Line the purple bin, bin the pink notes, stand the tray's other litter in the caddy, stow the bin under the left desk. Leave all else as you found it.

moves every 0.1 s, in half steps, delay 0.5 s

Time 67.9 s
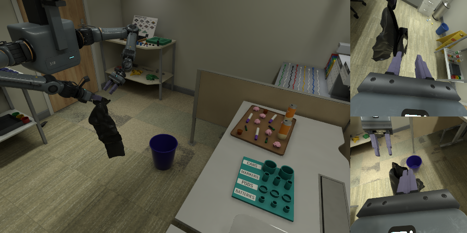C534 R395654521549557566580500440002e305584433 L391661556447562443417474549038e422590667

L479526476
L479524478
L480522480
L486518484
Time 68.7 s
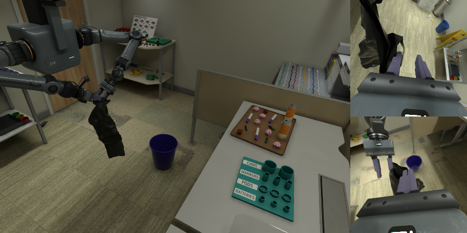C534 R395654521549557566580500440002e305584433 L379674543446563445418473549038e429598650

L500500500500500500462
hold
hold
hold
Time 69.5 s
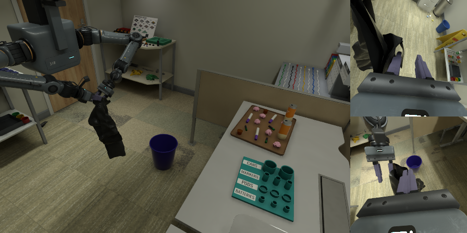C534 R395654521549557566580500440002e305584433 L377676542446563444417473549028e430600648

hold
hold
hold
hold
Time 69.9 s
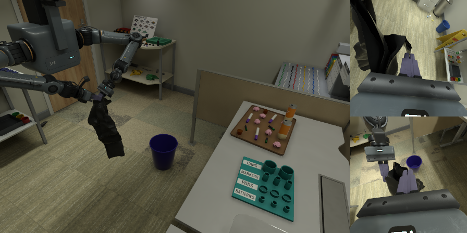C534 R395654521549557566580500440002e305584433 L377676542446563444417473549002e430600648

hold
hold
R494500494498498502500 L508492520500504490500
R490500488 L519482542499508478500
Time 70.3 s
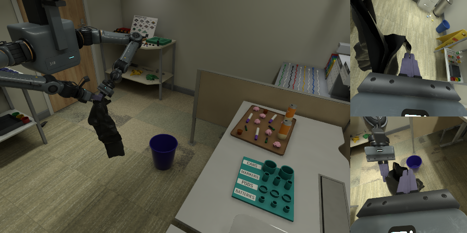C534 R395654521549557566580500440002e305584433 L377676542446563444417473549002e430600648

R488500486496496502500 L523478551501510474500
R486502486496496502500 L521478550501510476500
R488500484496496502500 L525478545501508478500e485462540
R488500484496496502500 L527478545504506480500
R488500486496496502500 L531478545508504480500
R486502486496498502500 L535480543510504482500
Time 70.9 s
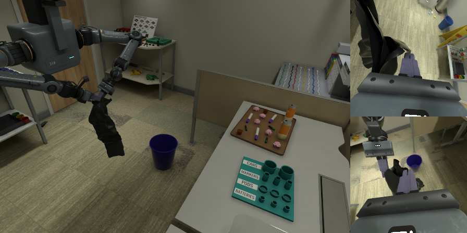C534 R393654519548559566581500441002e303583433 L380673548451568446417482552002e428594655

R488500486496498502500 L539482539510502484500
R488500484496496504500e486508498 L541482537512498486500
R488500484e484506498 L543482537514496488500
R488502486496496502500e488498498 L543484537514496490500
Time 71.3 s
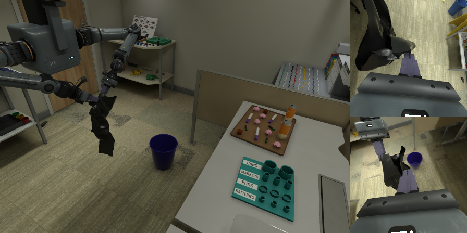C534 R390654516545561565583500444002e299582432 L386668558460577450418494557002e424587663

R488500486496496502500 L545486535514496490500
R488500484496496502500 L545484535516494490500
R488500484496496502500 L547482535516494492500
R488500486496496502500 L547484535516494492500
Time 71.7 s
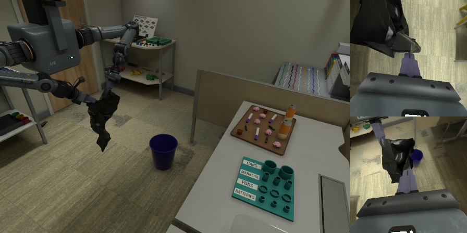C534 R388654512542564564584500445002e296583432 L394664567470585457418499557002e421582669

R488500486496498502500 L547484535514494490500
R488500486496498502500 L543484533514494490500
R486502486496496504500 L535488527512496494500
R488500484 L524492519508496496500
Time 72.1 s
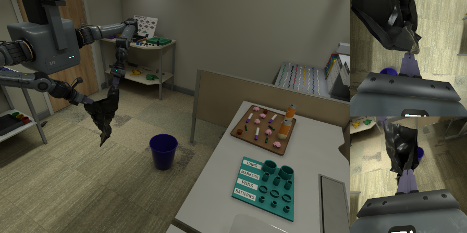C534 R385654509539566564585499448002e293582432 L404660575478591465415500553002e419578671

R488500484496496502500 L514494510506498496500e500490498
R488502486496496502500 L506498506e500490494
R492502492 Le498492498
R498500496 L502500500
